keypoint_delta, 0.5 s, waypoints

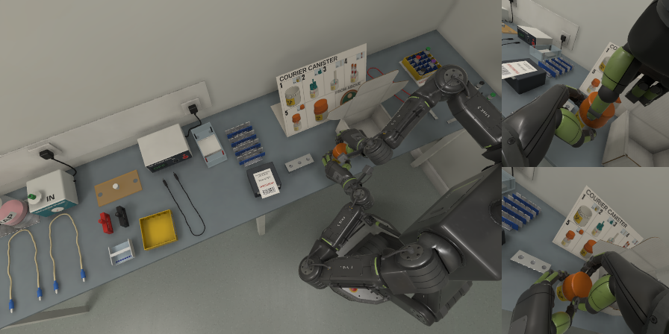R 310 980 467, -1 100 4, -26 -4 96, 50, tips 16 12 124, 25 77 126, 6 78 126, -10 43 56, -22 42 51. L 304 1034 458, 31 52 80, 94 -2 -35, 48, tips 13 -15 124, 24 -78 126, 6 -79 125, -10 -43 56, -22 -42 51. Base. Camera 1183, -4 93 38, 100 4 0

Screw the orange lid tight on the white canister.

R500501500495499518508499491t500512499i499494499m500494498r500500500l500500500 L500500499486500506514501495t508460487i498521496m499520493r500500500l500500500 B500500500
